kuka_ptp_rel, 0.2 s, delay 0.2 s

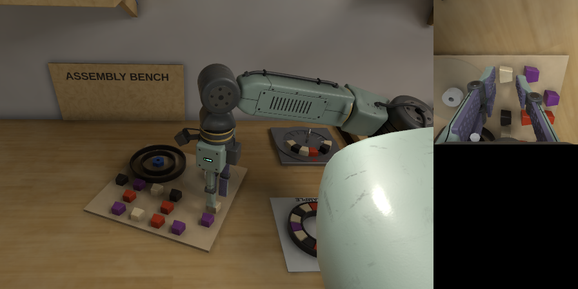R joints 26 101 -72 118 108 -101 -152, 559 230 59, 0 0 -100, -92 39 0, 29. Torso joints 611. Base. Camera 44 261 543, 82 -5 -57, -4 -100 3

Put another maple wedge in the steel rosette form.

PTP_REL {A1 0.06, A2 -1.03, A3 -1.07, A4 0.75, A5 -1.33, A6 0.58, A7 0.25}
